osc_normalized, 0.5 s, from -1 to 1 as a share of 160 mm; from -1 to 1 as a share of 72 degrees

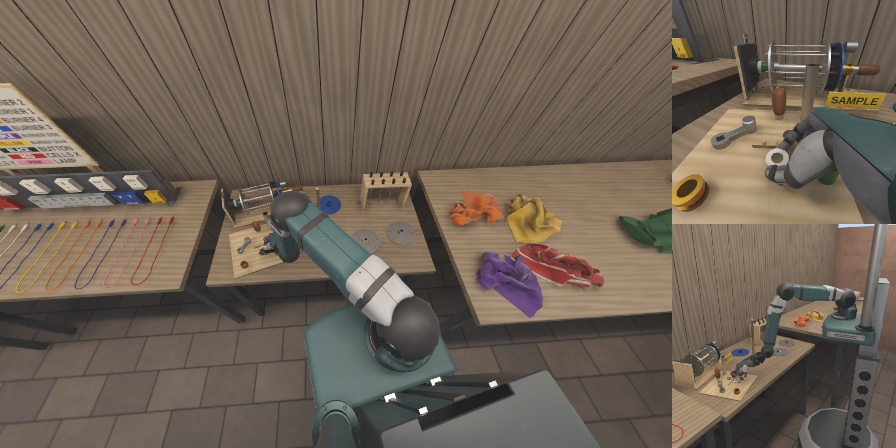R 583 337 22, 12 63 -77, 98 -19 0, 15, tips 16 25 125, 15 68 125, 6 43 69. Camera 10 154 926, 56 -15 -82, -26 -96 0

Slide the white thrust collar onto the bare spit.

[0.005, -0.017, 0.185, 0.000, 0.001, -0.003, 0.99, 0.000, -0.006, -0.001, 0.001, 0.011, 0.004, 0.000, 0.000, -0.015]
